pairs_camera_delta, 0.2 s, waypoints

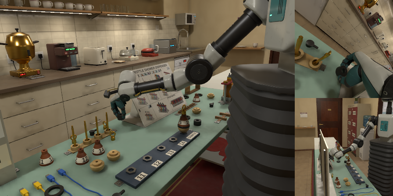R -133 84 1079, 17 89 41, -67 -20 72, 29, tips 15 23 124, 23 68 126, 6 68 125, -10 40 59, -21 41 53. Base. Camera 459, -3 -96 -29

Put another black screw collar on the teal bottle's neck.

position x=+2 y=-52 z=-16 rotation rx=+0.0 ry=+0.1 rz=-0.1 grip=-15 thumb thumb_x=+2 thumb_y=+22 thumb_z=-6 index index_x=-2 index_y=-12 index_z=-3 middle middle_x=+0 middle_y=-11 middle_z=-4 ring ring_x=+0 ring_y=+1 ring_z=-2 little little_x=+0 little_y=+1 little_z=-2 | base forward=+0 left=+0 turn_left=+0.0
